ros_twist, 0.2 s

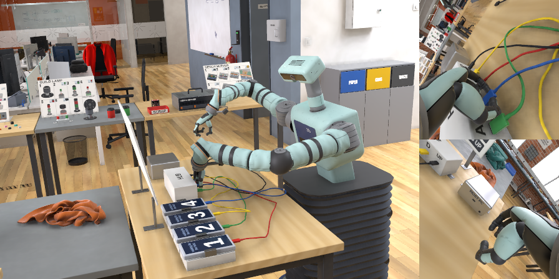R 498 -332 131, 0 1 -100, 100 0 0, 14, tips 14 21 90, 14 58 91, 6 36 62. L 627 37 33, 9 5 -99, 1 100 5, 5, tips 15 -27 90, 15 -51 92, 5 -38 53. Base. Camera 1010 1603 696, -26 -92 -28, -96 28 -5

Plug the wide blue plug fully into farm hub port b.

right_twist: {linear: {x: 0.000, y: 0.000, z: 0.000}, angular: {x: 0.00, y: 0.00, z: 0.00}}
right_gripper: {position: 0.014}
right_thumb: {thumb_x: 0.000, thumb_y: 0.000, thumb_z: 0.000}
right_index: {index_x: 0.000, index_y: 0.000, index_z: 0.000}
right_middle: {middle_x: 0.000, middle_y: 0.000, middle_z: 0.000}
left_twist: {linear: {x: 0.010, y: 0.000, z: -0.002}, angular: {x: 0.00, y: 0.00, z: 0.00}}
left_gripper: {position: 0.000}
left_thumb: {thumb_x: 0.006, thumb_y: -0.012, thumb_z: -0.008}
left_index: {index_x: 0.002, index_y: 0.007, index_z: -0.007}
left_middle: {middle_x: 0.000, middle_y: 0.000, middle_z: 0.000}
cmd_vel: {linear: {x: 0.000, y: 0.000}, angular: {z: 0.00}}
